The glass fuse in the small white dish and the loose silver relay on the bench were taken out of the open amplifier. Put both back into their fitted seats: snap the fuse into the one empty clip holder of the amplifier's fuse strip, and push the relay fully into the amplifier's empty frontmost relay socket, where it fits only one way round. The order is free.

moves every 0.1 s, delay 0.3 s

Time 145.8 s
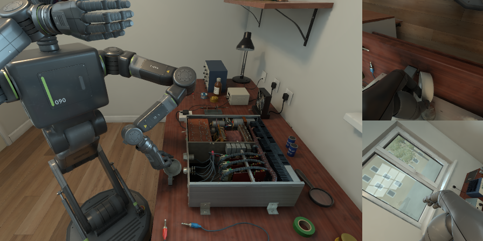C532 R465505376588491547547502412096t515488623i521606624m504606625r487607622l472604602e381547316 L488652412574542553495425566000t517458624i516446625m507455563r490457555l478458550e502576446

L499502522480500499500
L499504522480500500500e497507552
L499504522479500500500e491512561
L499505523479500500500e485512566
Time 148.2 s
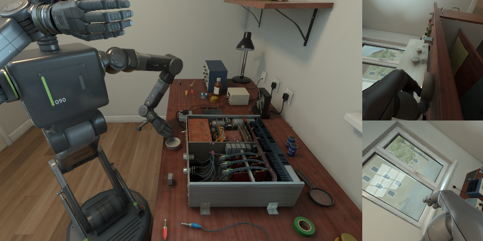C532 R465505377588491547547502412096t515488623i521606624m504606625r487607622l472604602e381547316 L486666465576564485487538592000t516460624i516443625m507455563r490457555l478458550e485581520

Lm500502507r500501507l501501503
Lr500501506l501500505
Lt500502500m500501504r500501505
Lt499503500r500500502l500500504
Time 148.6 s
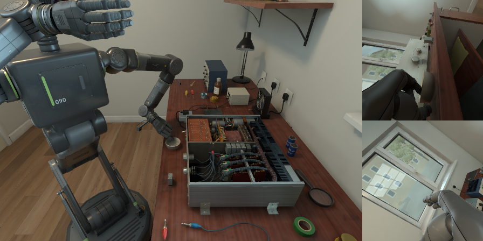C532 R465505377588491547547502412096t515488623i521606624m504606625r487607622l472604602e381547316 L486666465576564485487538592010t516469624i515435625m507455568r490459559l478460554e485581520

Lm500500502r500500502l500500502
hold
hold
hold
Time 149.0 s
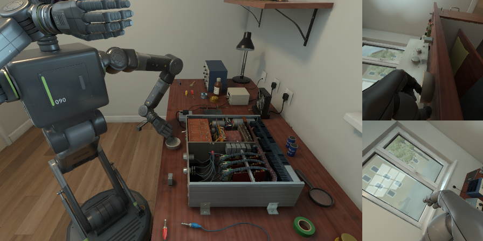C532 R465505377588491547547502412096t515488623i521606624m504606625r487607622l472604602e381547316 L486666465576564485487538592011t515471624i515434625m507457573r490460565l479461559e485581520

hold
hold
L500499499t501501500
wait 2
L499487499t501501500
L499475497t501505500i500497500
L499470489498496503500t500505500i500495500
L499473479495492506500
L499480470493488509500
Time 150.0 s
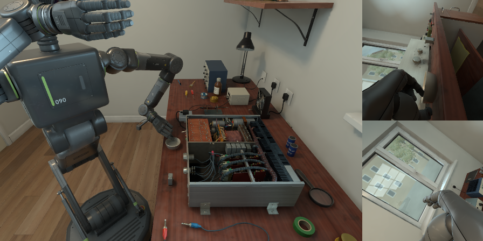C532 R465505377588491547547502412096t515488623i521606624m504606625r487607622l472604602e381547316 L486663465576564485486538592013t515473624i515434625m507457574r490460566l479461559e485579521

L500485465492486510500
L500489463492485511500
L499489463493485511500
L498489463493485512500
